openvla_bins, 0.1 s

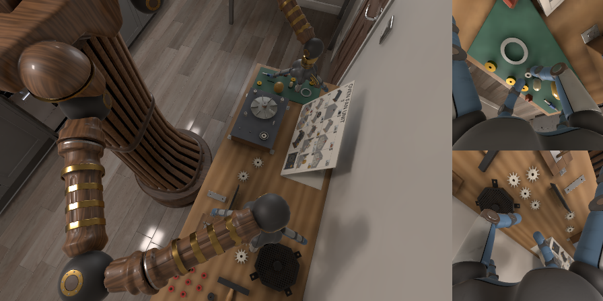R 103 249 765, 2 41 91, 31 -87 38, 44, tips 0 -32 179, 146 0 157, 0 32 179, -146 0 157. L 387 -354 1264, 6 28 96, -31 92 -25, 24, tips 0 22 179, 146 0 158, 0 -21 179, -146 0 158. Base. Camera 1938, -2 -41 -91

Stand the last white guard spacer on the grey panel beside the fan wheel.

128 128 128 128 128 128 57 128 128 128 128 128 128 128 128 128 128 128 128 128 130 131 129 129 128 31 128 128 128 128 128 128 128 128 128 128 128 128 128 128 128
